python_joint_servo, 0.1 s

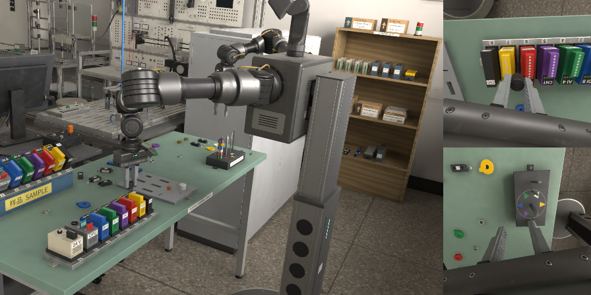R joints 110 42 -120 108 -70 9 50, 504 -321 242, 0 0 -100, -97 -24 0, 39. L joints 95 65 -116 114 -70 -7 125, 409 441 143, 0 0 -100, 21 98 0, 22. Torso joints 806. Base. Camera -518 1531 761, 45 -84 -31, -86 -50 9
right.servo_j([1.917, 0.729, -2.087, 1.879, -1.230, 0.163, 0.872])
right.gripper.move(0.039)
left.servo_j([1.651, 1.143, -2.018, 1.993, -1.214, -0.114, 2.181])
left.gripper.move(0.022)
torso.move(0.806)
base.move(0.000, 0.000, 0.000)

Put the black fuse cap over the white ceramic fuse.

right.servo_j([1.917, 0.729, -2.087, 1.878, -1.230, 0.163, 0.870])
left.servo_j([1.645, 1.249, -1.993, 1.841, -1.223, -0.071, 2.264])
left.gripper.move(0.017)
base.move(0.000, 0.000, 0.001)
